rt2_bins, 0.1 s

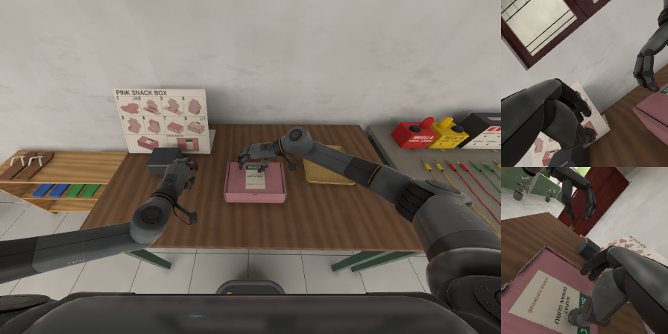R 549 -1 889, 4 32 -95, 11 94 32, 62, tips 15 7 123, 27 84 125, 6 85 125, -16 85 121. L 472 198 953, 63 -6 -77, -77 7 -64, 20, tips 16 -28 124, 25 -65 125, 6 -65 124, -14 -65 121. Base. Head 0 52. Camera 123 -1 1426, 62 0 -78, 0 -100 0

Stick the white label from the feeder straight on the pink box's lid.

0 128 128 132 128 128 128 93 129 130 129 128 128 128 128 128 128 128 128 128 128 128 128 128 128 128 202 128 128 128 128 128 128 128 128 128 128 128 128 128 128 128 128 128
